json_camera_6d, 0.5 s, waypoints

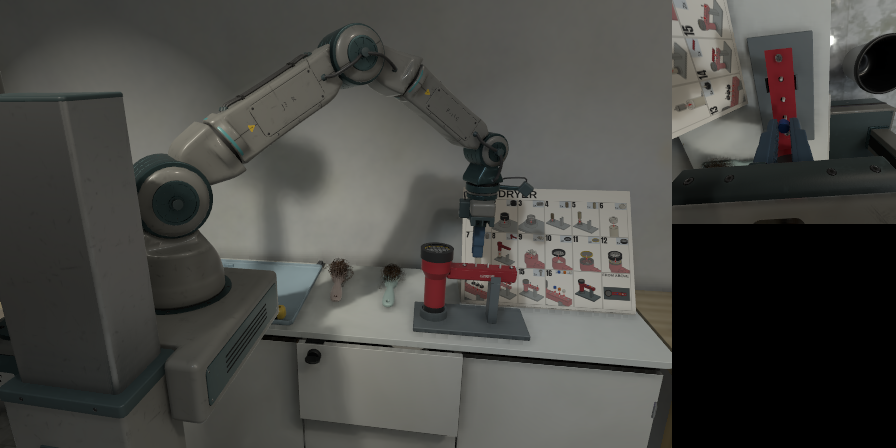R 312 58 1039, 2 95 31, -20 31 -93, 13. Base. Camera 557, -2 -95 -31
{"arm": {"position": [0.312, 0.058, 1.039], "rotation": [0.980, 0.046, -0.193, -0.197, 0.311, -0.930], "gripper": 0.013}, "base": [0.000, 0.000, 0.000]}

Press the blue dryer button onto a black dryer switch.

{"arm": {"position": [0.311, 0.063, 1.039], "rotation": [0.980, 0.045, -0.193, -0.198, 0.312, -0.929], "gripper": 0.007}, "base": [0.000, 0.000, 0.000]}
